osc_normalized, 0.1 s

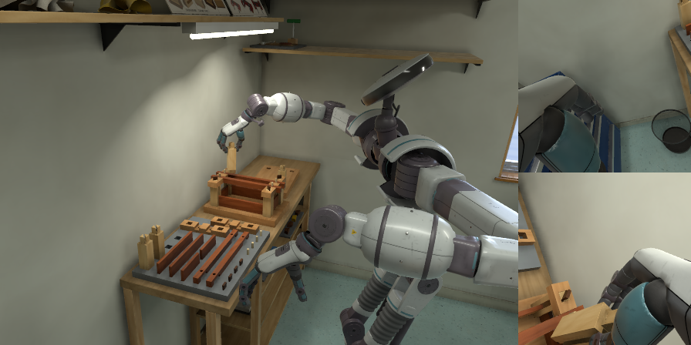R 632 -513 323, 7 -28 -96, 97 22 0, 33, tips 21 30 153, 29 83 155, 6 84 154. L 478 496 264, 0 0 -100, -100 0 0, 119, tips 22 14 152, 30 -130 154, 6 -130 154. Base. Camera 551 1304 920, -3 -93 -37, -100 2 2

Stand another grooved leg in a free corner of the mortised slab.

[-0.071, -0.123, -0.030, -0.006, -0.006, -0.068, 0.70, 0.000, 0.000, 0.000, 0.000, 0.000, 0.000, 0.000, 0.000, 0.000, 0.000, 0.000, 0.000, 0.000, 0.000, 0.000, -1.00, 0.000, 0.000, 0.000, 0.000, 0.000, 0.000, 0.000, 0.000, 0.000, 0.000, 0.000, 0.000]
